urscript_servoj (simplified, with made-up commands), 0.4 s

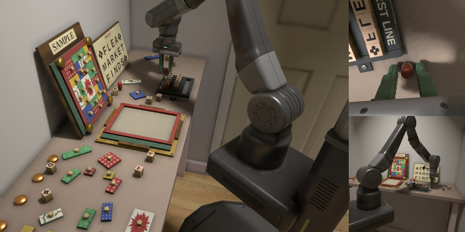R joints 0 44 80 0 56 60, 596 -61 30, 0 0 -100, 87 50 0, 27. Torso joints 370. Camera -216 677 575, 57 -58 -58, -67 -74 7
servoj([-0.0060, 0.7645, 1.3919, 0.0038, 0.9841, 1.0498])
rq_move(192)
set_torso([0.370])

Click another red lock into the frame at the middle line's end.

servoj([-0.0074, 0.7638, 1.3922, 0.0039, 0.9854, 1.0510])
rq_move(254)
